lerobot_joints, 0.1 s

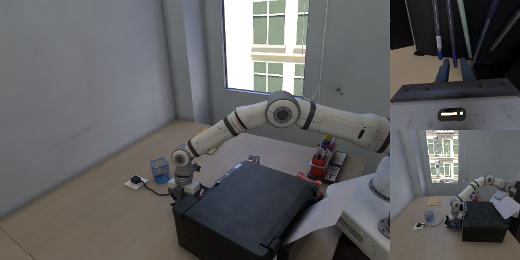R joints -65 65 58 12 54 102, 329 672 51, -13 12 -98, -68 -73 -1, 24. Torso joints 485. Base. Camera -523 786 785, 88 -19 -43, -26 -96 -9
{"j1.pos": -65.3, "j2.pos": 65.0, "j3.pos": 58.0, "j4.pos": 11.8, "j5.pos": 54.1, "j6.pos": 101.6, "grip.pos": 21, "t1.pos": 485.3, "forward.pos": 0.0, "left.pos": 0.0, "turn_left.pos": 0.0}

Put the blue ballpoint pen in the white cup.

{"j1.pos": -65.3, "j2.pos": 64.9, "j3.pos": 58.3, "j4.pos": 11.9, "j5.pos": 53.9, "j6.pos": 101.5, "grip.pos": 0, "t1.pos": 485.4, "forward.pos": 0.0, "left.pos": 0.0, "turn_left.pos": 0.0}
